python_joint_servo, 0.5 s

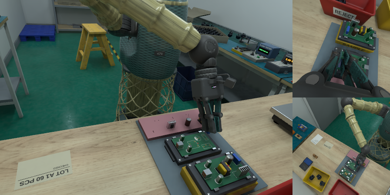R joints 123 24 59 111 77 53 79, 774 46 88, 54 14 -83, 24 -97 0, 8. Torso joints 515. Camera 1141 -246 441, -81 17 -56, 14 98 11
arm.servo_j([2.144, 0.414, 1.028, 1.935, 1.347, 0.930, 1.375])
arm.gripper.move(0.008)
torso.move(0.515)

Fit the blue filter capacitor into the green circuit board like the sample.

arm.servo_j([2.131, 0.403, 1.020, 1.933, 1.323, 0.933, 1.415])
arm.gripper.move(0.000)
